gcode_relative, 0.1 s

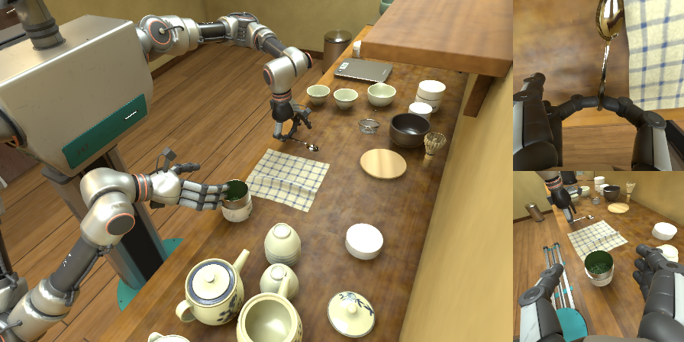R 403 18 1026, 36 81 -46, 91 -41 0, 109, tips 0 -64 145, 23 63 147, 0 63 147, -23 63 147. L 430 409 890, 12 3 -99, -21 -98 -5, 3, tips 0 14 129, 23 -83 143, 0 -7 131, -23 -84 143. Base. Camera 834 -384 1575, -42 60 -68, 86 50 -9

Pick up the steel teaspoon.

T1 G91 G1 X0.0 Y0.0 Z0.0 A0.0 B0.0 C0.0 S109.8
T2 G91 G1 X0.0 Y-0.1 Z4.3 A0.0 B0.0 C0.0 S0.0
